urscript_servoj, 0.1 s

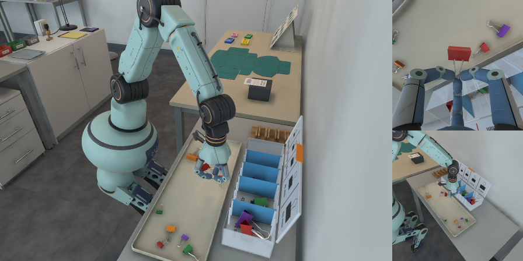R joints 37 18 106 9 48 -66, 356 -279 88, 0 0 -100, 92 39 0, 9, tips 0 -14 132, 10 6 132, -10 6 132. Torso joints 161. Base. Camera 443 -885 714, -19 79 -59, 97 23 0
servoj([0.6518, 0.3060, 1.8480, 0.1555, 0.8358, -1.1458])
rq_move(239)
set_thumb([0.000, -0.014, 0.132])
set_index([0.010, 0.006, 0.132])
set_middle([-0.010, 0.006, 0.132])
set_torso([0.161])
set_base([0.000, 0.000, 0.0000])

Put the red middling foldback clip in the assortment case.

servoj([0.5738, 0.3422, 1.7317, 0.1434, 0.9025, -1.0271])
rq_move(255)
set_thumb([0.000, -0.012, 0.131])
set_index([0.007, 0.004, 0.130])
set_middle([-0.007, 0.004, 0.130])
